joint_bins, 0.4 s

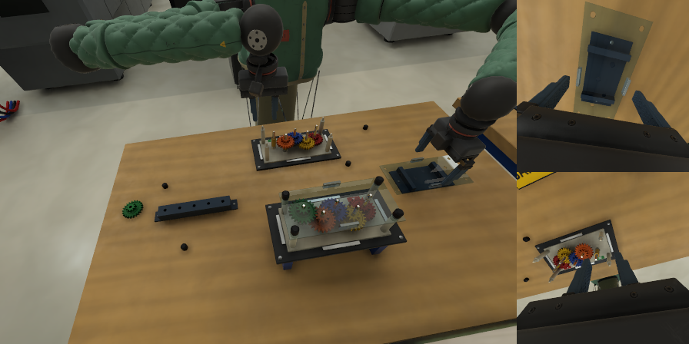R joints 104 54 -88 122 104 -97 76, 631 -211 186, 0 0 -100, -13 -99 0, 41. L joints 97 46 -95 99 -86 89 -39, 810 224 71, 0 0 -100, 100 -4 0, 110. Torso joints 556. Camera 1127 -302 587, -61 8 -79, 19 98 -5

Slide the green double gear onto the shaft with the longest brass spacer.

123 155 129 118 119 123 87 95 128 128 128 128 128 128 128 255 128
